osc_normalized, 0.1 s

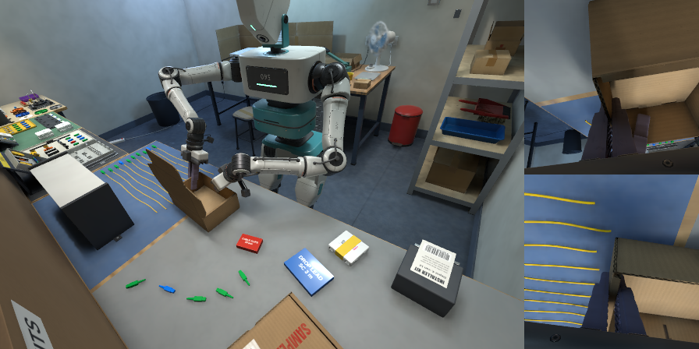R 513 -160 37, 37 -3 -93, 8 100 0, 8. L 468 -44 46, -5 -70 -72, 100 -8 2, 3. Base. Camera 900 610 660, -58 -54 -60, -62 78 -11

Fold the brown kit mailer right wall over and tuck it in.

[0.002, 0.003, -0.002, 0.000, 0.000, 0.000, 0.99, 0.001, -0.003, -0.002, 0.000, 0.000, 0.000, 1.00, 0.000, 0.000, 0.000]
